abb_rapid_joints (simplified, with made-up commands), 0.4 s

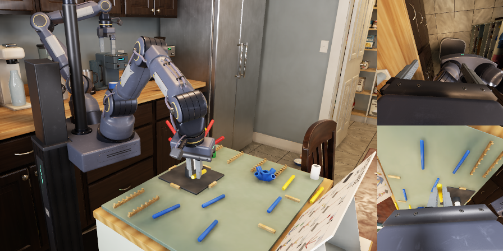R joints 99 30 -8 59 22 85 -138, 3 -711 168, 26 14 -95, -47 88 1, 11. L joints -33 -18 -6 99 -21 107 23, 249 249 408, 0 0 -100, 0 -100 0, 110. Torso joints 585. Base. Camera -527 -1265 580, 63 70 -33, 75 -66 2
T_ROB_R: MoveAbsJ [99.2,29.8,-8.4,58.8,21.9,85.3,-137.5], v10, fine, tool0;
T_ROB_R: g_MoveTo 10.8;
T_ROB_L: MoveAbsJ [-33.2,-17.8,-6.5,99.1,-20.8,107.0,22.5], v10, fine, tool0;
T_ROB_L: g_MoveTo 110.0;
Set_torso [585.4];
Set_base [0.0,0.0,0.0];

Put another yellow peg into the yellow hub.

T_ROB_R: MoveAbsJ [89.3,14.0,-9.2,70.0,8.0,80.6,-139.0], v300, fine, tool0;
T_ROB_R: g_MoveTo 0.0;
T_ROB_L: MoveAbsJ [-33.2,-17.8,-6.5,99.1,-20.7,107.0,22.5], v10, fine, tool0;
